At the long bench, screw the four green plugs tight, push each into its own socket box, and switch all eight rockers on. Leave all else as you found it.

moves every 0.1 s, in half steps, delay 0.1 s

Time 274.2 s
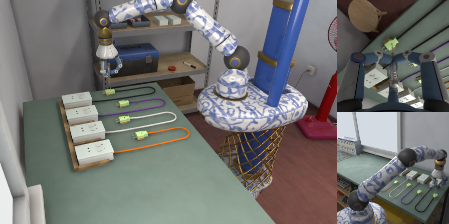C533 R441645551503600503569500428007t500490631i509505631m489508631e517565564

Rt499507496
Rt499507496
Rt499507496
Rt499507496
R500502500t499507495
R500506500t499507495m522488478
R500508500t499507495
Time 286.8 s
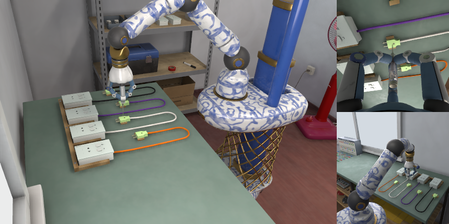C533 R464644495501600504596500471007t500490631i509506631m488506631e522557544

Rt499508495
R499500502t499508495
Rt499508495
Rt499508495
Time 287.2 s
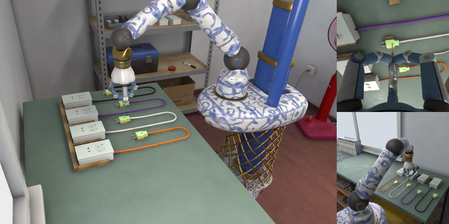C533 R464645496500600503596501472007t500490631i509506631m488506631e522556544

Rt499508495
Rt499508495
R501502498t499508495
Rt499508495
R500504500t499508495
R500506500t499508495
R500506500t499508495
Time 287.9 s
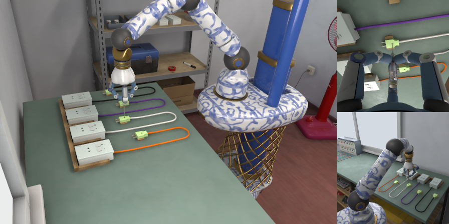C533 R464645495500600503596501472007t500490631i509506631m488506631e522557544

Rt499508495
Rt499508495
Rt499508495m523490479
Rt499508494
Rt499508494
R500502500t499508495
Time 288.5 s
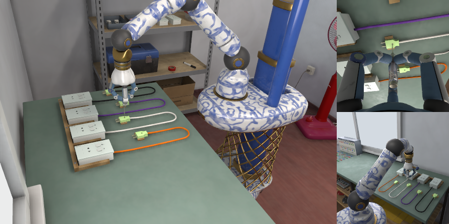C533 R464646495500600503596501472007t500490631i509506631m488507630e522557544

Rt499508495
Rt499508495
Rt499508495
Rt499508495
Rt499511492i477495481m530485466
R500502500500506500500t498518485i471489469m533482453
R500502500500510500500t498519484i470489467m534482451
R499502502500508500500t498519484m533483456
Rt498519484m532484460
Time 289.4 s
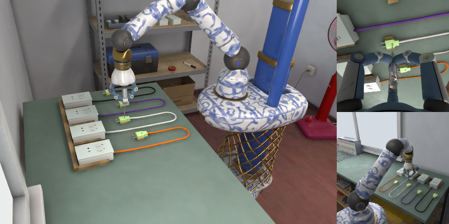C533 R465646495500600503595501469006t500490631i509506630m488507630e522557544

Rt498519484
Rt498519484
R500502500500502500500t498518484m532483459
R500502500500518500500t498518484
R500504500500532500500t498518484
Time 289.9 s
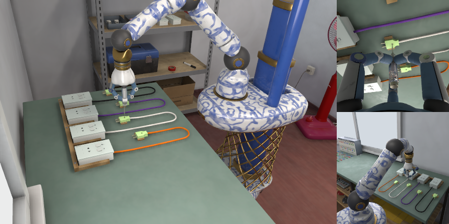C533 R465646495500600503594501466006t500491631i509506630m488507630e522557544

R500504500500524500500t498518484
R500504500500510500500t498518485
Rt498518485
Rt498518485m532483460
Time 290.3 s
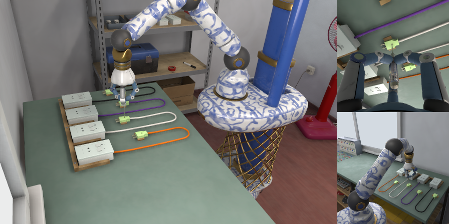C533 R465646495501600503588501453006t500491631i509506630m488507630e523556543

R500504500502504501500t498518485
R500504500502524501500t498518485
R500504500500544500500t498518485
R498504499500536500500t498518485
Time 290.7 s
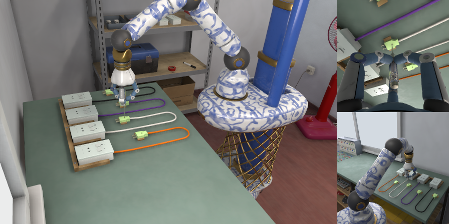C533 R465646495501600503580501440006t500491631i509506630m488507630e523556542

Rt498518485
Rt498518485
Rt498518485
R500504500500494500500t498518485
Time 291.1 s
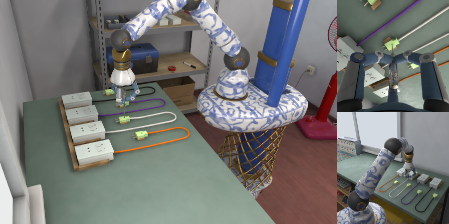C533 R464646495501600503576501435006t500491631i509506630m488507630e523556541

R500504500500458500500t498518485
R500502500501426498500t498518485e488510521
R500502500501440498500t498518485
R500502500500474500500t498518485m532484459
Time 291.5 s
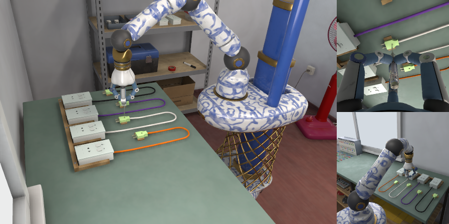C533 R464646495501600504594501465006t500491631i509506630m488507630e522557544

R501502498t498518485
Rt498518485
Rt498518485
R500502500500510500500t498518485
R501502498500518500500t498518485
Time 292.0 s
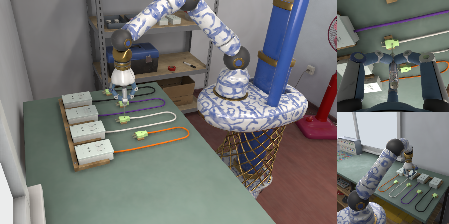C533 R465646495500600504594501467006t500491630i509506630m488507630e522557544

Rt498518485
R501502498498504499500t498518485
Rt498518486
Rt498518486m533484459
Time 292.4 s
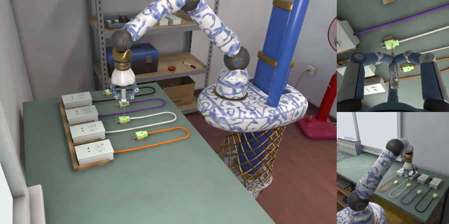C533 R465646495501600503591501459007t500491630i509506630m488507630e522557544

R500502500500500500500t498518486
R503502499500498500500t498518486
Rt498518486
Rt498518486
R501502498500498500500t498518486
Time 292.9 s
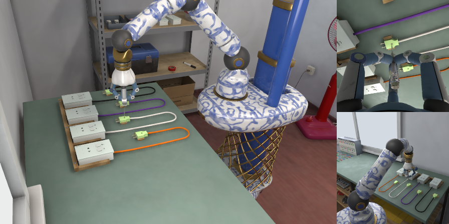C533 R465646495500600504592501460007t500491630i509506630m488507630e522557544

Rt498518486
Rt498518486
R501502498498504499500t498518486
R501504498498530499500t498518486
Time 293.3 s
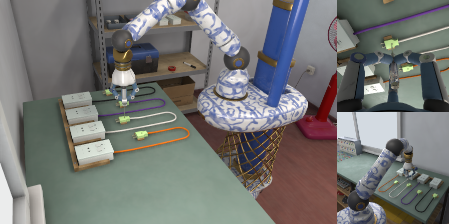C533 R465646495500600504592501460007t500491630i509506630m488507630e522557543

R501504498500554500500t498518486
R499504497500544500500t498517486
Rt498517486
R501504498499504497500t498518486
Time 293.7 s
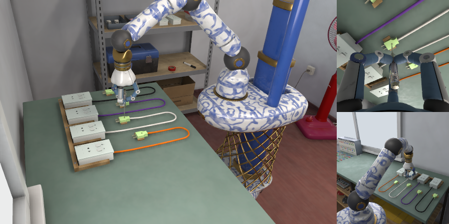C533 R465646495501600504578502437007t500491630i509506630m488507630e523556542

R501504498t498518486
Rt498517486
R500504500500504500500t498517486
R501506498500522500500t498517486
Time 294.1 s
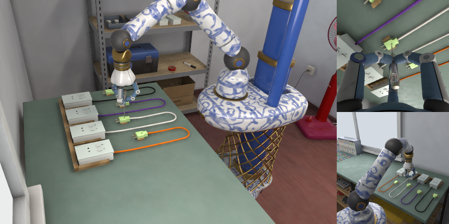C533 R465646495501600503577501436007t500491630i509506630m489507630e523556542

R499506497500540500500t498517486
R498506499498532499500t498517486
R498506499498514499500t498517486
Rt498517486
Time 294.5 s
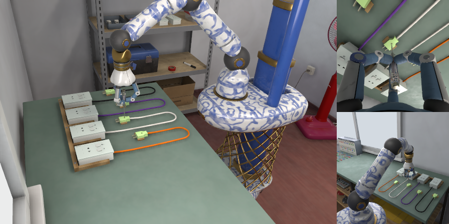C533 R465646494502600503563501422007t500491630i509506630m489508630e523556540

Rt498517486
R500506500500502500500t498517486
R498508499500512500500t498517486
R498510499500524500500t498517486
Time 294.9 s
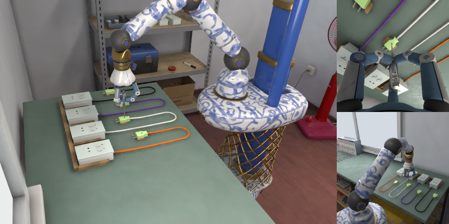C533 R465646494502600503562501422007t500491630i509506630m489508630e523556540

R498510499500540500500t498517487i470488467
R498510499500548500500t498517487m532484460
R498510499500534500500t498517487
Rt498517487
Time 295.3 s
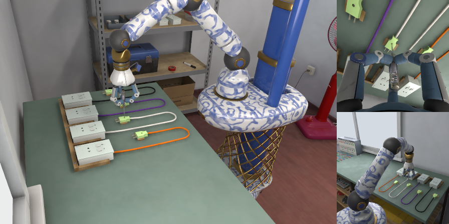C533 R464646494502600502537501407007t500491630i509506630m488508630e524556538

Rt498517486m533484459
Rt498517486
Rt498516488i470489469m532485462
R500498500t498513491i473491474m530486467
R497488501498504499500t498511493i474492478m529487471
R494486504498522499500t498509494i476494480m527488473
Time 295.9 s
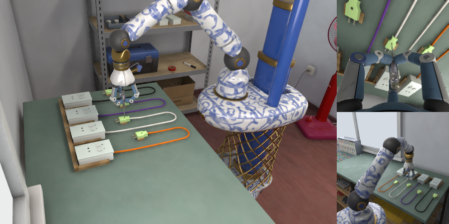C533 R464646494503600502536501407007t500491631i509506630m489507630e524555538

R493490508498540499500t498508494i477494481m527489474
R492498510496550499500t498508495i478495482m526490476
R492504512496550501500t498507496i478495483
R495504509497532501500t498507495m525490477
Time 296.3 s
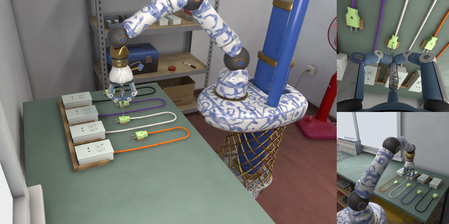C533 R463644496504600499508499400007t500490631i509506631m489507630e525555539

R497500503500512500500t499507496i479496484
Rt499507495m525491478
R500500500t499507495m524491478
R503500499500492500500t499507495
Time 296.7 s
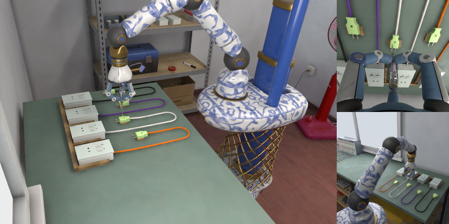C533 R462645496503600498498499400007t500490631i509506631m489507630e525555539

R508500494502456501500t499507496
R512500489503418499500t499507496
R509500493503398499500t499507496i480496485m524491479
R503500497500392500500t499507496
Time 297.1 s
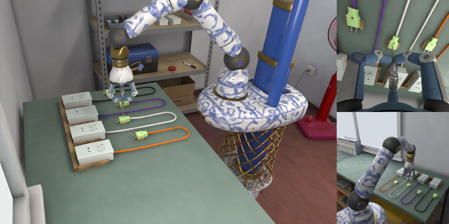C533 R464645495504600501537500407007t500490631i509506631m489508630e524555540

R502498501500394500500t499507496
R502498501500392500500t499507496
R502500501500394500500t499507495e488512523
R502502501500400500500t499507495
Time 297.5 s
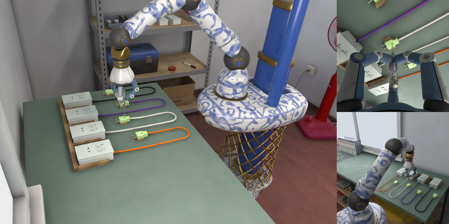C533 R464644495502600503587500451007t500490631i509506631m489508630e522556543

R500502500500436500500t499507495
R500502500500476500500t499507496
Rt499507496
Rt499507496
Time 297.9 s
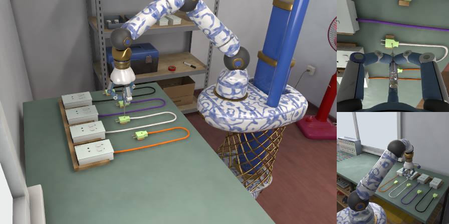C533 R464645495501600504600499497007t500490631i509506631m489508630e521558546

R500500500t499507495
Rt499507495
Rt499507495
R501502498t499507495
Rt499507495
R501506498t499507495
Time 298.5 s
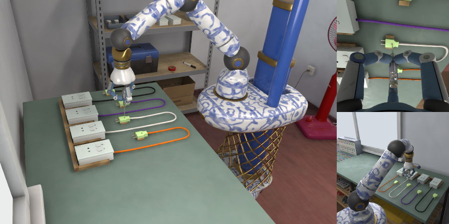C533 R464645495501600504600499496007t500490631i509506631m489508630e521558546

R500506500t499507495
R500504500t499507495
R500504500t499507496
Rt499507496
Rt499507495
Rt499510493i477494481m530486466
R500504500500504500500t498518486i471489468m533483453
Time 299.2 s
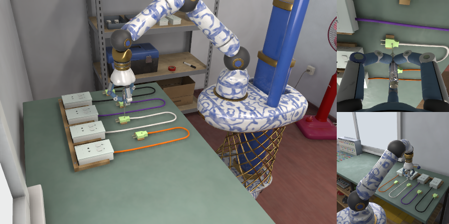C533 R464646495501600504600500496007t500490631i509506631m489507630e520558546

R500504500500510500500t498518485i470488467m534482452
Rt498518485i469488466m533483456
R497502501500504500500t498518485m532484460
Rt498518485
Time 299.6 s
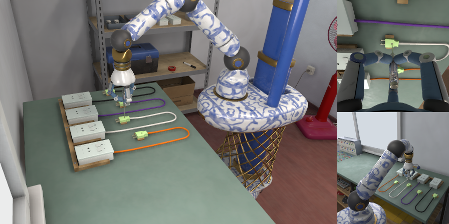C533 R464646495501600504600499491007t500490631i509506630m489508630e521558545

Rt498518485m533484459
Rt498518485
R498502499500506500500t498518485
R498502499500510500500t498518485
R497502501500508500500t498518485
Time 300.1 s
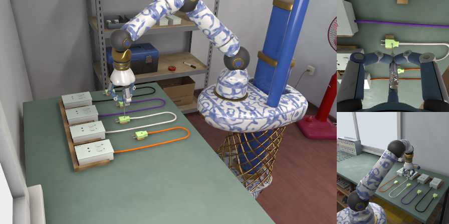C533 R464646495501600503599499489007t500490631i509506630m489508630e520559545

Rt498518485
Rt498518485i469488466
Rt498518485
R500504500501504503500t498518485
R500504500501514503500t498518485
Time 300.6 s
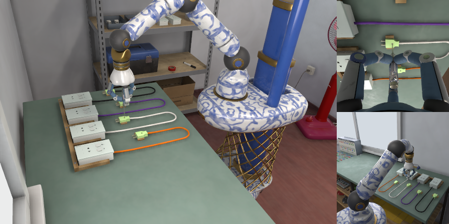C533 R464646495502600503599499486007t500491631i509506630m489508630e520559545

R500504500500524500500t498518485m532484460
R497504501500520500500t498518485
Rt498518485
Rt498518485
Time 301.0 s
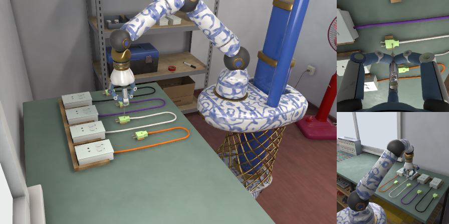C533 R464646495501600503597499474007t500491631i509506630m489508630e521558544

Rt498518485
R500504500500504500500t498518485
R500506500500524500500t498518486
R497506501500540500500t498518485m533484459
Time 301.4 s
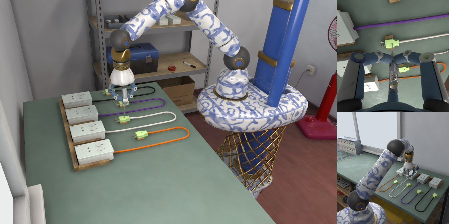C533 R464646495502600503596499471007t500491631i509506630m489508630e521558544

R497506501500532500500t498518486m532484460
Rt498518485
Rt498518485
Rt498518485
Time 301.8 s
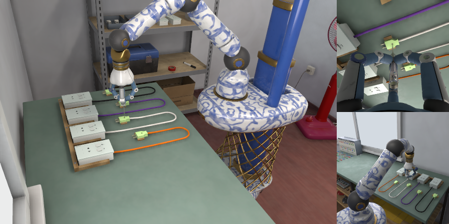C533 R464646495502600503589499455007t500491631i509506630m489508630e521558543

R500506500502496501500t498518485
R500504500502474501500t498518485
R500504500500450500500t498518485
R499504502500438500500t498518486
R499502502500438500500t498518486
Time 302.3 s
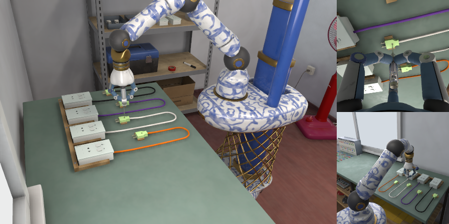C533 R464646495502600503597499477007t500491631i509506630m489508630e521558544

R499502502500460500500t498518485
Rt498518485
Rt498517485
Rt498517485
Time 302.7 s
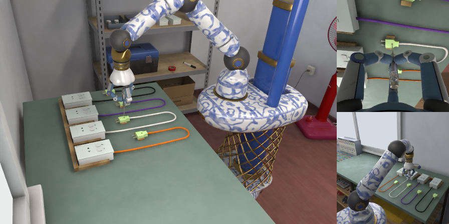C533 R464646495501600504600499499007t500491631i509506630m489508630e520559545

Rt498517485
R498502499500496500500t498518485
Rt498517486
R497502501t498517485
R497502501499498502500t498517485
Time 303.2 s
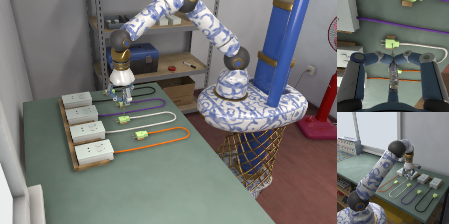C533 R464646495501600504600499501007t500491631i509506630m489508630e520559545

Rt498517485
R500502500t498517485
R500502500500502500500t498517485
R502502501500514500500t498517485
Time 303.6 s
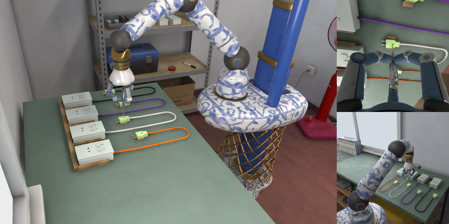C533 R464646495500600503600500501007t500491630i509506630m489508630e520559546

R502504501500524500500t498517485
R500504500500518500500t498517485
Rt498517486
Rt498517486
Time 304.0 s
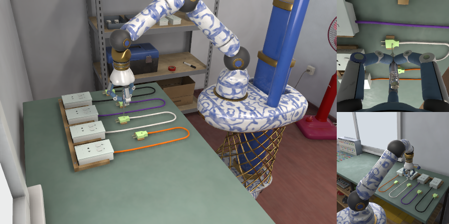C533 R464646495501600503600499490007t500491630i509506630m489508630e520558545

Rt498517486
R500504500502506501500t498517486
R502504501502526501500t498517486
R502506501500544500500t498517486
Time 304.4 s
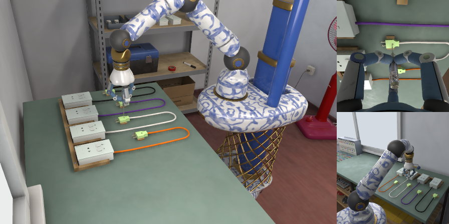C533 R464646495501600504599500486007t500491630i509506630m489508630e520558545

R499506502500536500500t498517486
Rt498517486
Rt498517486
Rt498517486
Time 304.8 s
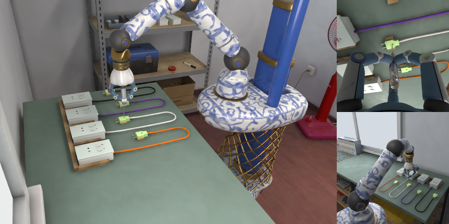C533 R464646495501600504595500467007t500491630i509506630m489508630e521558543

R500506500500496500500t498517486
R500504500500472500500t498517486
R502502501500450500500t498517486
R502502501500462500500t498517486
R502502501500490500500t498517486
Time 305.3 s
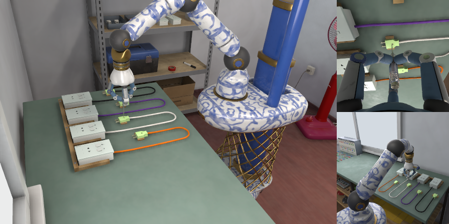C533 R464646495501600504599500489007t500491630i509506630m489508630e521558545

R500502500500506500500t498517486
R500502500500510500500t498517486
R502502501500510500500t498517486
R503502499500508500500t498517486
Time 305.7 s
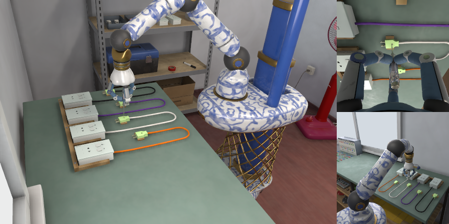C533 R464646495501600504599500486007t500491630i509506630m489508630e521558545

Rt498517486
R500502500501502498500t498517486
Rt498517486
Rt498517486
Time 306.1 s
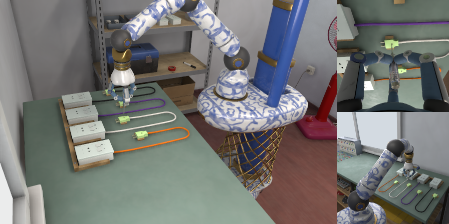C533 R464646495501600504599500483007t500491630i509506630m489508630e521558544

R502502501500500500500t498517486
R502502501500494500500t498517486
R502500501500490500500t498517486
R500500500500492500500t498517486
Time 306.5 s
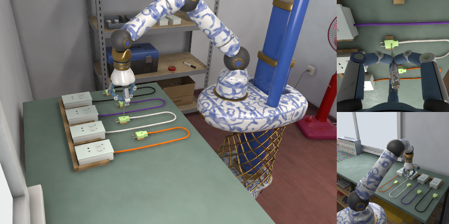C533 R464646495501600504599500485007t500491630i509506630m489508630e521558545

Rt498517486
Rt498517486
Rt498517486
R500502500500502500500t498517486
R500502500500516500500t498517486
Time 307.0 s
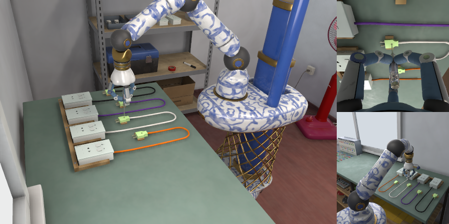C533 R464646495501600504599500488007t500491630i509506630m489508630e521558545

R500504500500526500500t498517486
R500504500500522500500t498517486
Rt498517486
Rt498517486
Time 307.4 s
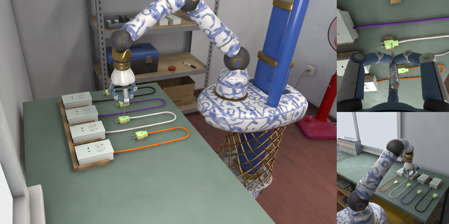C533 R464646495501600504597500474007t500491630i509506630m489508630e522557544

Rt498517486
R500504500500504500500t498517486
R500504500500524500500t498517486
R498504499500540500500t498517486
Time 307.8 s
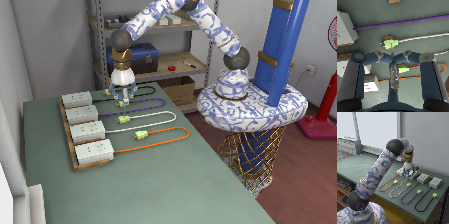C533 R465646495501600503595500468007t500491630i509506630m489508630e522557543

R498506499500532500500t498517486
Rt498517486
R499504502t498517486m533483459
Rt498517486
